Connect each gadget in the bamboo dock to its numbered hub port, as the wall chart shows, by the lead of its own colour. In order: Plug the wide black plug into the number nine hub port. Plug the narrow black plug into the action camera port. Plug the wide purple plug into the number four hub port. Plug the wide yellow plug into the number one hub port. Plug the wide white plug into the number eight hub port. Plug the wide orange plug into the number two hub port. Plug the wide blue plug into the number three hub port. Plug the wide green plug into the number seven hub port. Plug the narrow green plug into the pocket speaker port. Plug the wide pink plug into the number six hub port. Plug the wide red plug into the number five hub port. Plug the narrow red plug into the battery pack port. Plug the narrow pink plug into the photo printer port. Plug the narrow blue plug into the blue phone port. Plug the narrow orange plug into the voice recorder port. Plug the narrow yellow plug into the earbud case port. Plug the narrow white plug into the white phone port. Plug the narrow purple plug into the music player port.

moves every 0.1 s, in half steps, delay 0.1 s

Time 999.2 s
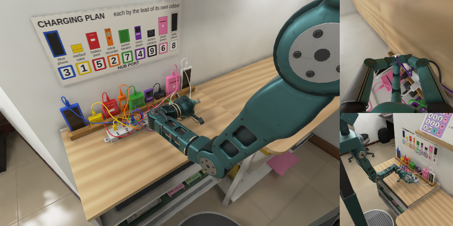C542 R528635413537550579417556503008t500491650i512507652m488507652e537603322

R490514511503500503500
R492510510
R496506507
R499506502
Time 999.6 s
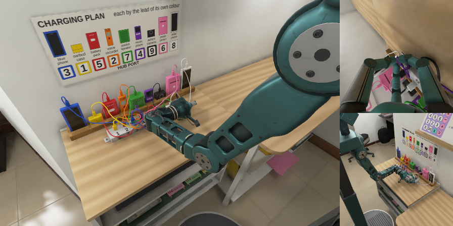C542 R525638416535548581416553505008t500491650i512507652m488507652e534602325

R499502502
hold
R500500500
hold
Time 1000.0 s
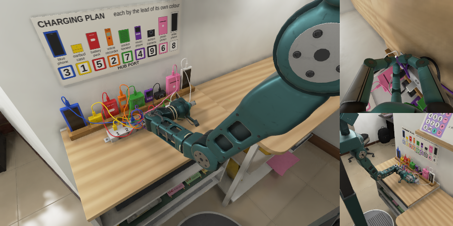C542 R525639417535548580416553505008t500491650i512507652m488507652e533602325

hold
hold
hold
hold
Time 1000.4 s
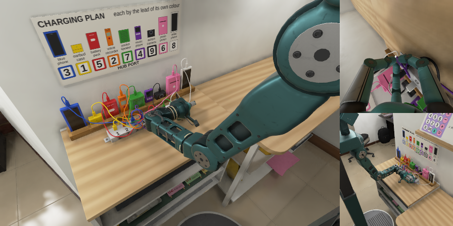C542 R525639417535548580416553505008t500491650i512507652m488507652e533602325

hold
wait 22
R499502502
R497502505
R497504505
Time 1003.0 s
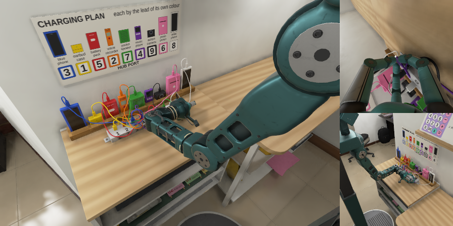C542 R525639417535548580416553505008t500491650i512507652m488507652e533602326

R497506505
R497506505
R497506505
hold
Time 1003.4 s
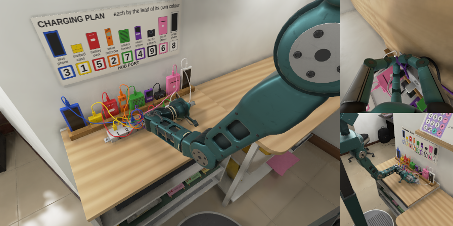C542 R524640418535548580416553505008t500491650i512507652m488507652e532601327

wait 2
R497506505i495497497m505497497
Rt500499501i496498498m504498498
R497506505t500498501i498499499m503499499
R496508507t500497501m502499499
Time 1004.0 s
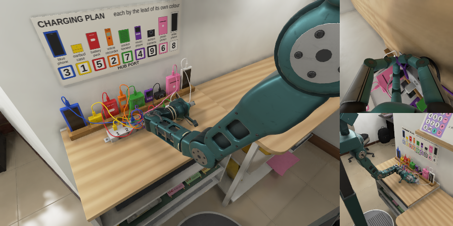C542 R524640418535548580416553505008t500490650i512507651m488507651e532601327

Ri498499499
Rm502499499
Ri498499500
Rt500500501
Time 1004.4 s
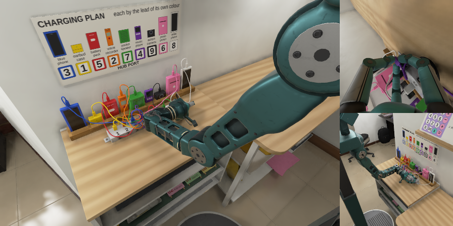C542 R523641418535548580416553505011t500488651i512507651m487507651e531601328

Rm502499500
Ri498499499
hold
hold
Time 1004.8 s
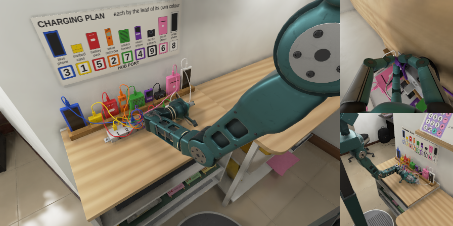C542 R523641419535548580416553505011t500487652i513507652m487507652e531601328

hold
hold
hold
hold
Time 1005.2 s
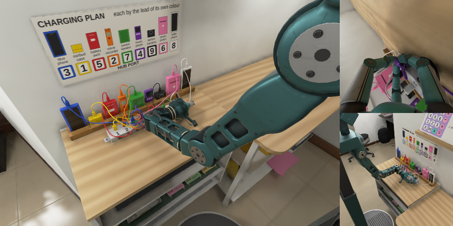C542 R523641419535548580416553505011t500487652i512507652m487507652e531601328

hold
hold
Rt500505498i493496497m508495496
Rt500512494i484491491m517490490
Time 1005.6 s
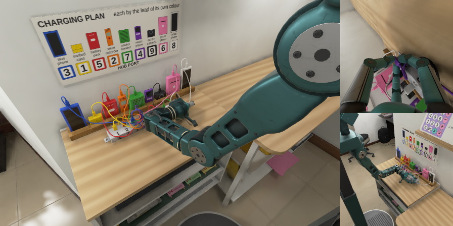C542 R523641419535548580416553505011t500487652i512507652m487508652e531601328

Rt500519489i475486483m526485482
Rt500518489i474485481m526485481
Rm526485481
hold
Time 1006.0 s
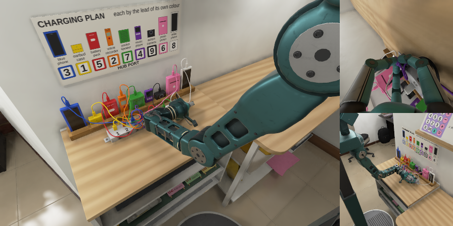C542 R524641418535548580416554505005t500493649i511506651m489507652e531601328

hold
R500500500
R501496498
R503494495
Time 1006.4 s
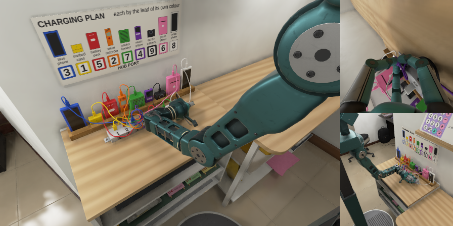C542 R524640418535548580416554505005t500494649i511506651m489507652e531601328

R504492493
R504492493
R503494495
hold
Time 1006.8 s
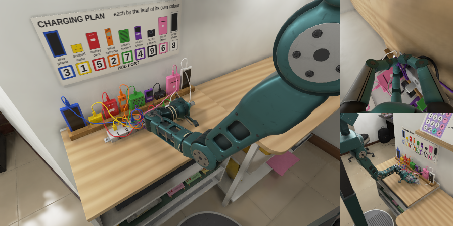C542 R524639417535548580416553505004t500495648i511506651m489507652e533602326

hold
hold
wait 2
R500496500
R500484500e500484500
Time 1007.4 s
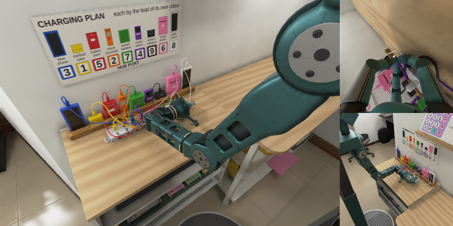C542 R524639417535548580416553505004t500495648i511506651m489507652e533602326

R502468500e500466500
R500454500e502458500
R500450500e503460497
R500452500e501462498
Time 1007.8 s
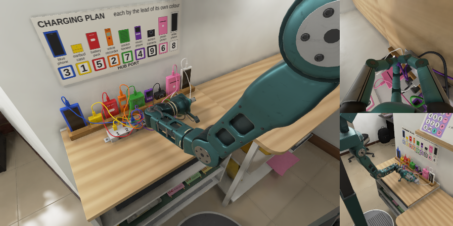C542 R525632417535548580416553505004t500495648i511506651m489507652e533596325

R500460500e500462500
R500470500e498460500
R500482500e497466503
hold
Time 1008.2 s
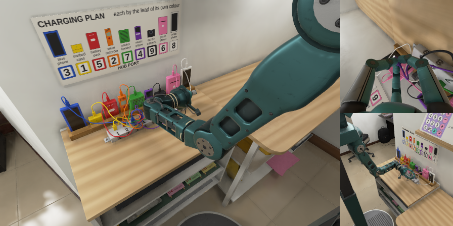C542 R525623417535548580416553505004t500495648i511506651m489507652e533586326

hold
hold
hold
hold
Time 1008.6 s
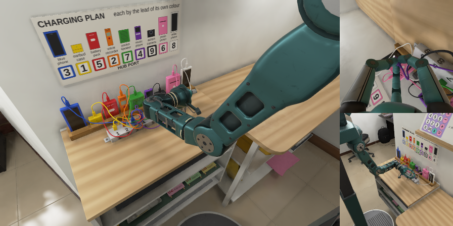C542 R525622417535548580416553505004t500495648i511506651m489507652e533586326

hold
R511498485500502506500
R520494466499504513500
R528488447500508523500
R528482433498510533500
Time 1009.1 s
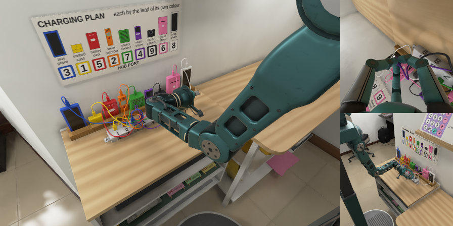C542 R527622412533551579412548506004t500495648i511506651m489507652e536587322

R519476427497510544500
R502472434496510550500
R479474452495510555500
R460480473494510557500
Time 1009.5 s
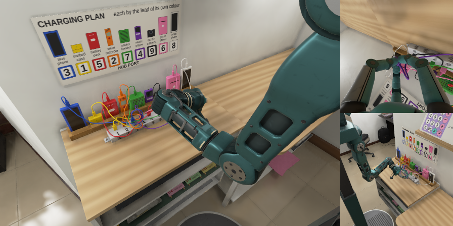C542 R529617397520562576402515513004t500495648i511506651m489507652e547590311

R441484496494508559500
R428486516496508559500
R418490535494510557500
R413494549490512556500
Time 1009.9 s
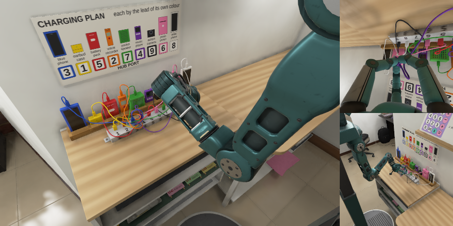C542 R515614397495568574406473519004t500495648i511506651m489507652e546590312

R411494562487514553500
R411496572482518550500
R414498582473520546500
R418502585467522541500
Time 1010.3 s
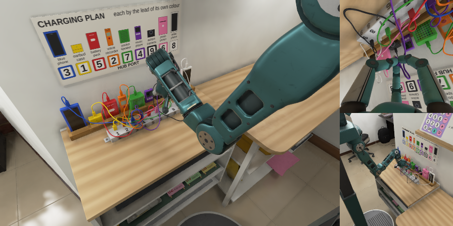C542 R495613411477570568427442535004t500495648i511506651m489507652e535586327

R433506577465522532500
R448508565464520522500
R466510546468514512500
R481510530473510507500
